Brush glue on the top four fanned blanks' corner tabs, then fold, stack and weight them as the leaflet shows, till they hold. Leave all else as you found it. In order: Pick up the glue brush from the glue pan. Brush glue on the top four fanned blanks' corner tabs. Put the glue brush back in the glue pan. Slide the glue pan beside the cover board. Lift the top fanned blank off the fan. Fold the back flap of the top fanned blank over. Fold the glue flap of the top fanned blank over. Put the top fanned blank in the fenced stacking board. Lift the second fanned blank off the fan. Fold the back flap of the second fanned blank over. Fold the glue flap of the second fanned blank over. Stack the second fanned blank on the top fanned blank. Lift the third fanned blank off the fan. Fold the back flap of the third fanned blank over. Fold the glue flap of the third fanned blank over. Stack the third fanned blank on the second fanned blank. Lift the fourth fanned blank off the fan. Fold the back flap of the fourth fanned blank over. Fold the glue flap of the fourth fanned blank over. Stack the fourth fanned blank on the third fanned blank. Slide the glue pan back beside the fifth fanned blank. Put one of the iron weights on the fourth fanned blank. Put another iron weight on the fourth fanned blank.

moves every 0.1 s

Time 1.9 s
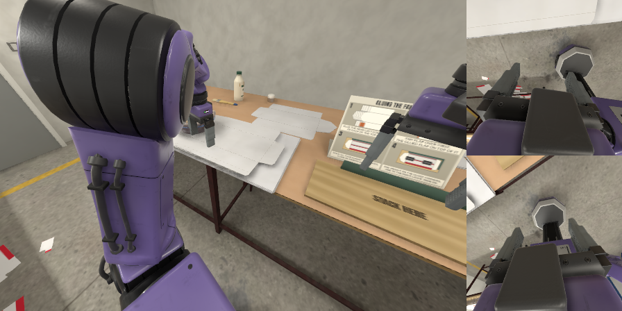C538 R564547297500600500567500426094e578523220 L468575372500600500567500426094e475507289 E548539

hold
R500498500 L500498500
R500495500e500495500 L500495500e500495500
R500489500e500489500 L500489500e500489500
R500483500e501482500 L500483500e500482500
R500477499e501477500 L500477499e500477500
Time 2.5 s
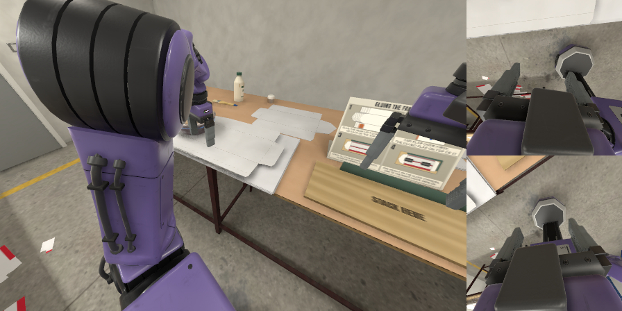C538 R564547297500600500567500426094e578522220 L468575372500600500567500426094e474507289 E548539

R500472499e499473500 L500472499e500474500
R500467500e496470501 L500466500e499472499
R500468500e497470501 L500467500e499472499
R500469500e497471501 L500468500e499472500
R500473500e500473500 L500474500e500473500
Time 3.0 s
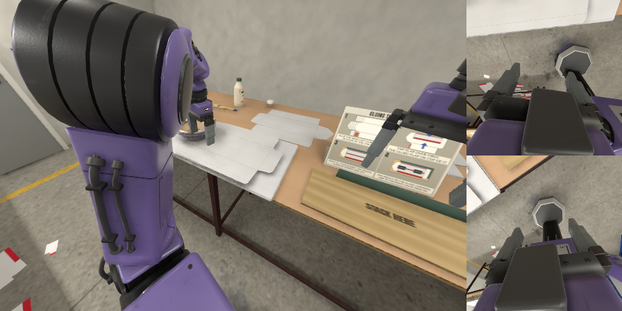C538 R564546297500600500567500426094e577522220 L468573372500600500567500426094e474507289 E548539

R500473500e500473500 L500474500e500473500
R500473500e500473500 L500473500e500473500
R500473500e501473500 L500473500e500473500
R500472500e500473500 L500472500e500473500
R500474500e501473500 L500474500e500473500
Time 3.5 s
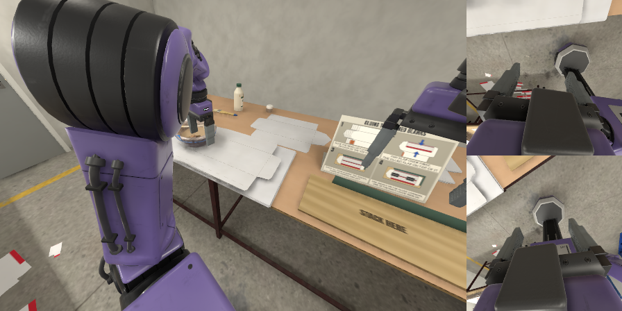C538 R564546297500600500567500426094e577522220 L468573372500600500567500426094e474507289 E548539

R500473500e500473500 L500473500e500473500
R500473500e500473500 L500473500e500473500
R500473499e500473500 L500473499e500473500
R500473499e500473500 L500473499e500473500
R500473499e500473500 L500473499e500473500
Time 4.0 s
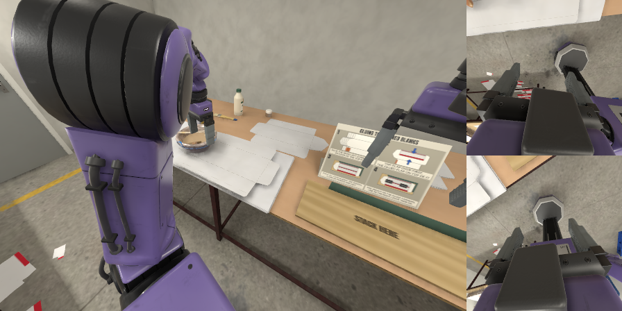C538 R564546296500600500567500426094e577522220 L468574372500600500567500426094e474507289 E548539

R500473500e501473500 L500474500e500473500
R500473500e501473500 L500473500e500473500
R500473500e500473500 L500473500e500473500
R500474500e500473500 L500473500e500473500
R500473500e500473500 L500473500e500473500
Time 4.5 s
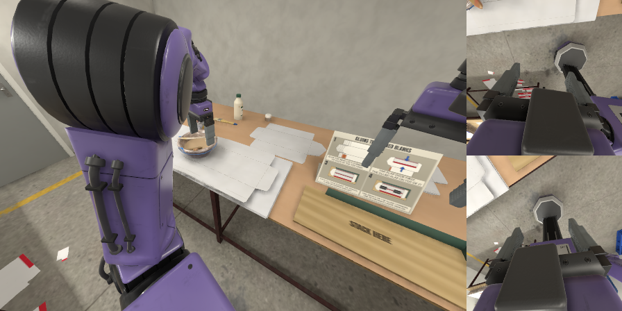C538 R564546296500600500567500426094e577521220 L468574372500600500567500426094e474506289 E548539

R500474500e501473500 L500474500e501473500
R500477500e503475500 L500477500e501473501
R500483500e504479499 L500483500e501477501
R500490500e504487499 L500490500e501485501
hold
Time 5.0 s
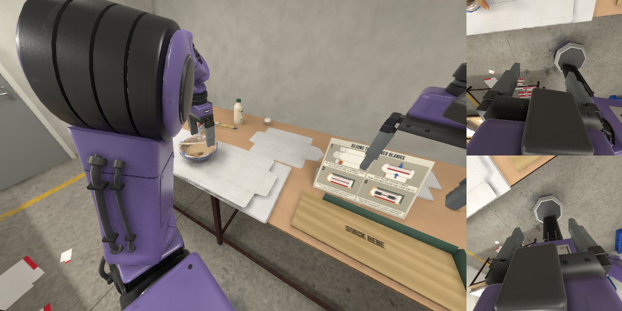C538 R564547297500600500567500426094e578523220 L468575372500600500567500426094e475507290 E548539

R500498500 L500498500
hold
hold
B500500504
B500500515
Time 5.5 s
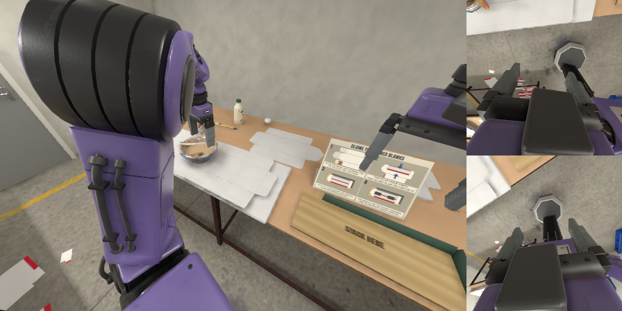C538 R564547297500600500567500426094e578523220 L468575372500600500567500426094e475507289 E548539

B500500532
L498500500 B500500549
B500500562
R497499502 B500500571
L497500500 B500500575
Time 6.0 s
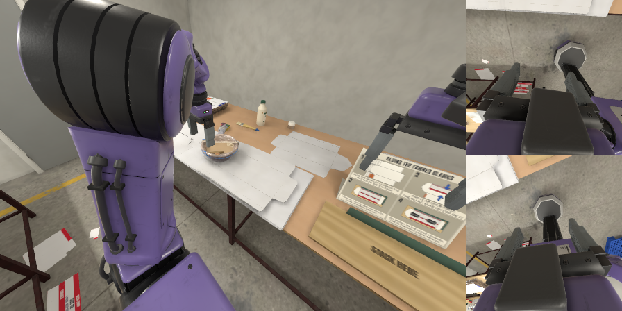C538 R564547297500600500567500426094e578523220 L468575372500600500567500426094e474507289 E548539

B500500575
R500500499 B500500570
B500500561
B500500549
R501500499 B500500533
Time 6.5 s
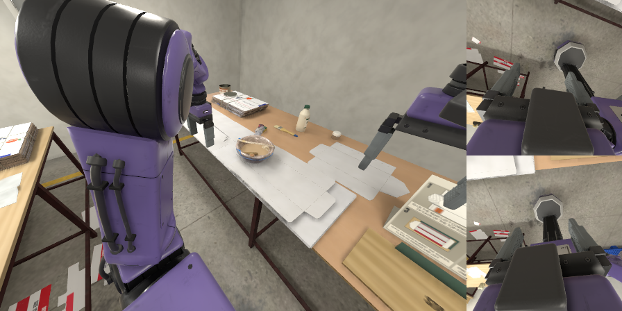C538 R563547297500600500567500426094e578523220 L467575372500600500567500426094e475507289 E548539

L502499499 B500500516
R502500498 L503499499 B505500509
L504499499 B516500515
B529501528
L503502504 B541501541
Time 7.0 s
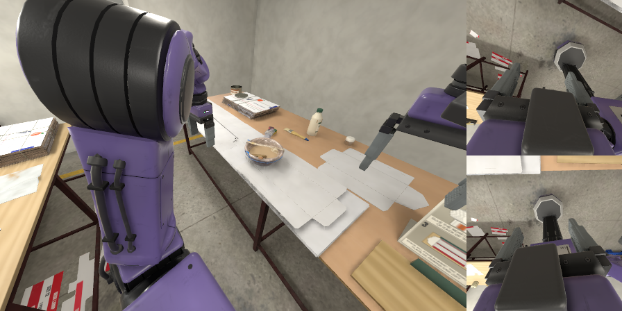C538 R564547297500600501567500426094e579523222 L468575373500600501567500426094e476508292 E548539

B551502552
L500503505 B560503561
R500500503 B566504568
B569504570
B570505571
